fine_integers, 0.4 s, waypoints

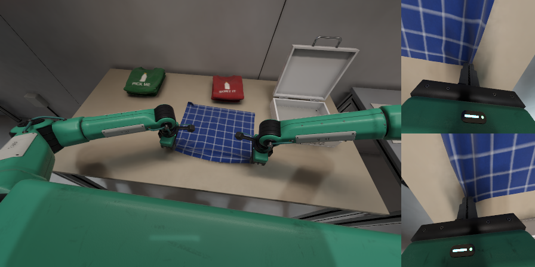R 453 -175 838, 1 1 -100, 100 -6 1, 2. L 474 187 837, 1 0 -100, -100 5 -1, 2. Base. Head 8 55. Camera 128 10 1471, 56 8 -82, 14 -99 0
45344,-17451,83834,-22820,-21575,-154,199,47403,18694,83685,-21609,22715,-52,182,0,0,0,1386,9601

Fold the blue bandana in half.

45660,-17403,91108,-22702,-21678,-787,0,47270,18556,91069,-21653,22760,-599,0,-8,-3,-1,1384,9595
